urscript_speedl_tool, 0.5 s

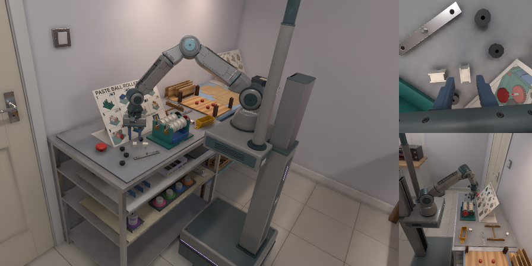R -249 737 1225, 0 100 0, -99 0 -17, 35. Base. Camera 804, 6 48 88, 99 -12 0

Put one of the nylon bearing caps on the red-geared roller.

speedl(in_tool([0.001, -0.001, 0.057, 0.00, 0.00, 0.00]), a=5)
rq_move(173)
set_base([0.000, 0.000, 0.000])
